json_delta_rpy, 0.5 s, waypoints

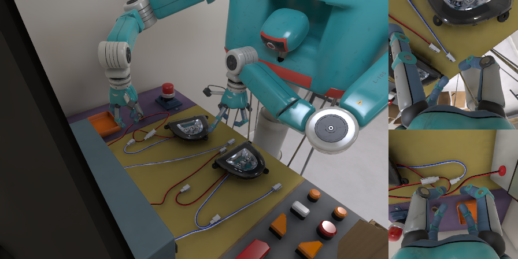R 462 -281 963, 0 0 -100, 51 -86 0, 38, tips 0 -26 123, 25 0 123, 0 25 123, -25 0 123. L 203 -61 952, 0 0 -100, -7 -100 0, 30, tips 0 22 111, 95 0 110, 0 -21 111, -96 0 108. Base. Camera 717 284 1403, -55 -55 -63, -73 69 3

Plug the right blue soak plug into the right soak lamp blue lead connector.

{"right": {"position": {"x": 7.0, "y": 15.2, "z": -6.6}, "rotation": {"roll": -0.3, "pitch": 0.0, "yaw": 8.6}, "index": {"index_x": 0.3, "index_y": 0.0, "index_z": 0.1}, "middle": {"middle_x": 0.0, "middle_y": 0.3, "middle_z": 0.1}, "ring": {"ring_x": -0.6, "ring_y": 0.0, "ring_z": 0.0}}, "left": {"position": {"x": -1.9, "y": -1.4, "z": -41.2}, "rotation": {"roll": -0.3, "pitch": -0.1, "yaw": -2.4}, "thumb": {"thumb_x": 0.0, "thumb_y": -0.1, "thumb_z": 0.0}, "index": {"index_x": 2.0, "index_y": 0.0, "index_z": -2.0}, "middle": {"middle_x": 0.0, "middle_y": 0.1, "middle_z": -0.6}, "ring": {"ring_x": 0.9, "ring_y": 0.0, "ring_z": 0.4}}}
